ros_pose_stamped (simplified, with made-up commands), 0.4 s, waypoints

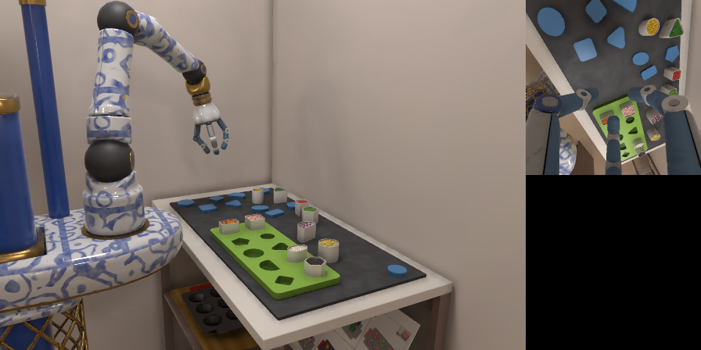R 421 257 236, 22 -7 -97, 66 -73 20, 44, tips 0 -30 146, 26 15 146, -26 15 146. Base. Camera -84 -1091 542, 43 86 -27, 89 -45 0
pose: {position: {x: 0.4211, y: 0.2565, z: 0.2364}, orientation: {x: 0.925, y: 0.361, z: 0.092, w: 0.072}}
gripper: {position: 0.0437}
thumb: {thumb_x: 0.0000, thumb_y: -0.0298, thumb_z: 0.1462}
index: {index_x: 0.0257, index_y: 0.0153, index_z: 0.1462}
middle: {middle_x: -0.0256, middle_y: 0.0153, middle_z: 0.1461}
base: {forward: 0.0000, left: 0.0000, turn_left: 0.000}

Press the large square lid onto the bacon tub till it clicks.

pose: {position: {x: 0.4010, y: 0.3117, z: 0.1291}, orientation: {x: 0.923, y: 0.385, z: -0.001, w: 0.002}}
gripper: {position: 0.0434}
index: {index_x: 0.0258, index_y: 0.0154, index_z: 0.1462}
middle: {middle_x: -0.0250, middle_y: 0.0145, middle_z: 0.1460}
base: {forward: 0.0000, left: -0.0001, turn_left: 0.000}
